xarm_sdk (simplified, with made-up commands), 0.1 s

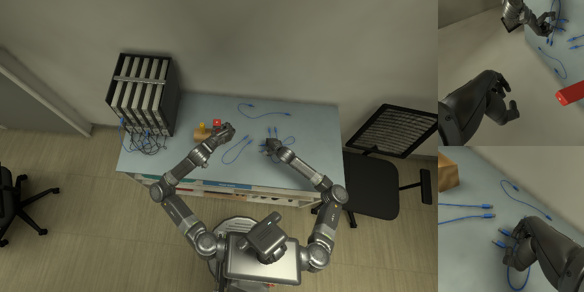R 606 -57 41, -3 16 -99, 99 15 0, 12, tips 17 28 106, 18 66 107, 6 44 75, -10 40 66, -21 39 60. L 581 209 360, 92 11 -37, -12 99 0, 11, tips 18 -28 106, 18 -66 108, 6 -43 74, -10 -40 66, -21 -39 60. Base. Camera 99 184 1354, 35 3 -93, 10 -99 1
right.set_servo_cartesian([606.4, -57.4, 40.8, -179.8, -9.6, 98.3])
right.set_gripper_position(106)
right.move_thumb(17.1, 27.8, 106.5)
right.move_index(17.6, 65.7, 107.4)
right.move_middle(5.9, 43.7, 74.8)
right.move_ring(-10.1, 40.1, 65.8)
right.move_little(-21.2, 38.7, 59.6)
left.set_servo_cartesian([581.4, 209.1, 359.7, -179.9, 68.5, -172.9])
left.set_gripper_position(101)
left.move_thumb(17.7, -27.9, 106.4)
left.move_index(17.7, -65.5, 107.9)
left.move_middle(6.1, -43.3, 74.4)
left.move_ring(-9.8, -40.4, 66.2)
left.move_little(-21.0, -38.8, 59.9)
base.move(0.0, 0.0, 0.0)

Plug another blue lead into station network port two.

right.set_servo_cartesian([605.0, -51.6, 21.7, -180.1, -20.9, 98.5])
right.set_gripper_position(105)
right.move_thumb(17.1, 27.7, 106.5)
right.move_index(17.5, 66.1, 107.8)
right.move_middle(5.6, 43.7, 75.2)
right.move_ring(-10.1, 40.0, 65.8)
right.move_little(-21.3, 39.2, 59.2)
left.set_servo_cartesian([581.4, 208.5, 359.7, -179.8, 68.6, -172.8])
left.set_gripper_position(102)
left.move_thumb(17.6, -27.9, 106.3)
left.move_index(17.7, -65.3, 107.9)
left.move_middle(6.6, -43.4, 74.6)
left.move_little(-20.7, -38.7, 59.9)
